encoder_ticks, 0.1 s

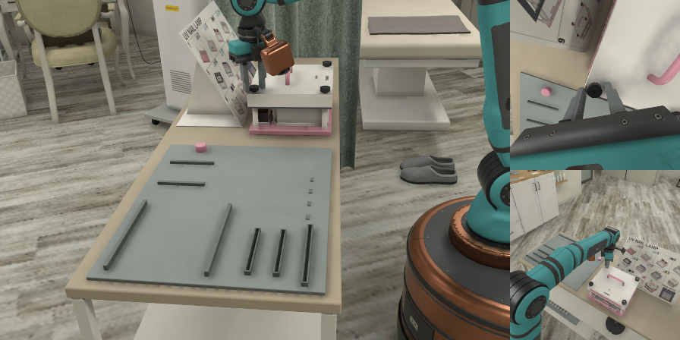R joints -23 8 97 0 75 -125, 678 267 138, 0 0 -100, -53 -85 0, 35. Camera -35 1363 610, 48 -73 -48, -85 -53 -5
1782,2138,3153,2049,2896,628,35

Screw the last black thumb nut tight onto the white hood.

1781,2138,3152,2048,2897,627,35
